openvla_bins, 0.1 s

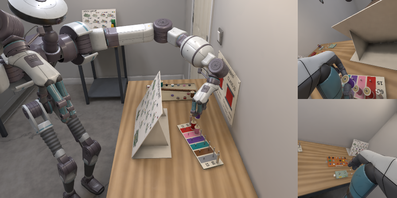R -278 20 693, 5 85 53, 77 31 -56, 119, tips 21 -14 152, 30 130 154, 6 130 155. L 256 79 1199, 0 87 49, 62 -38 68, 11, tips 25 -36 133, 26 -78 135, 9 -56 79. Base. Camera 1643, -4 -85 -53

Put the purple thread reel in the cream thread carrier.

128 128 128 128 128 128 255 128 128 128 128 128 128 128 128 128 129 138 121 128 128 128 0 128 128 128 128 128 128 128 128 128 128 128 128
